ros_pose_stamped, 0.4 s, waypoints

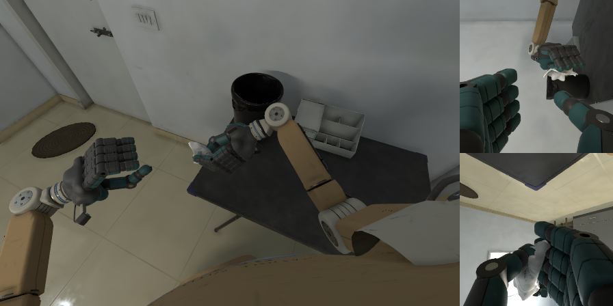R 468 -88 926, 8 85 -52, -100 9 -1, 0, tips 0 -12 181, 43 7 184, 14 7 184, -14 7 184, -43 7 184. L 469 116 1013, 6 -99 12, -2 -12 -99, 59, tips 0 44 180, 43 -41 184, 14 -41 184, -14 -41 184, -43 -41 184. Camera 88 -25 1488, 55 -21 -81, -35 -94 0
right_pose: {position: {x: 0.4675, y: -0.0881, z: 0.9261}, orientation: {x: -0.589, y: 0.643, z: 0.327, w: 0.364}}
right_gripper: {position: 0.0000}
right_thumb: {thumb_x: 0.0000, thumb_y: -0.0124, thumb_z: 0.1814}
right_index: {index_x: 0.0427, index_y: 0.0072, index_z: 0.1838}
right_middle: {middle_x: 0.0142, middle_y: 0.0071, middle_z: 0.1838}
right_ring: {ring_x: -0.0142, ring_y: 0.0073, ring_z: 0.1839}
right_little: {little_x: -0.0427, little_y: 0.0071, little_z: 0.1838}
left_pose: {position: {x: 0.4688, y: 0.1157, z: 1.0125}, orientation: {x: -0.031, y: 0.664, z: -0.747, w: 0.014}}
left_gripper: {position: 0.0593}
left_thumb: {thumb_x: 0.0000, thumb_y: 0.0439, thumb_z: 0.1804}
left_index: {index_x: 0.0427, index_y: -0.0412, index_z: 0.1838}
left_middle: {middle_x: 0.0142, middle_y: -0.0412, middle_z: 0.1838}
left_ring: {ring_x: -0.0142, ring_y: -0.0412, ring_z: 0.1838}
left_little: {little_x: -0.0427, little_y: -0.0412, little_z: 0.1838}

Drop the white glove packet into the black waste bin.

right_pose: {position: {x: 0.5038, y: -0.1765, z: 1.0004}, orientation: {x: -0.449, y: 0.773, z: 0.231, w: 0.384}}
right_gripper: {position: 0.0005}
right_thumb: {thumb_x: 0.0000, thumb_y: 0.0175, thumb_z: 0.1645}
right_index: {index_x: 0.0427, index_y: -0.0060, index_z: 0.1781}
right_middle: {middle_x: 0.0142, middle_y: -0.0060, middle_z: 0.1781}
right_ring: {ring_x: -0.0142, ring_y: -0.0059, ring_z: 0.1782}
right_little: {little_x: -0.0427, little_y: -0.0060, little_z: 0.1781}
left_pose: {position: {x: 0.4688, y: 0.1143, z: 1.0117}, orientation: {x: -0.031, y: 0.664, z: -0.747, w: 0.014}}
left_gripper: {position: 0.0599}
left_thumb: {thumb_x: 0.0000, thumb_y: 0.0445, thumb_z: 0.1805}
left_index: {index_x: 0.0427, index_y: -0.0411, index_z: 0.1837}
left_middle: {middle_x: 0.0142, middle_y: -0.0411, middle_z: 0.1837}
left_ring: {ring_x: -0.0142, ring_y: -0.0411, ring_z: 0.1837}
left_little: {little_x: -0.0427, little_y: -0.0411, little_z: 0.1837}
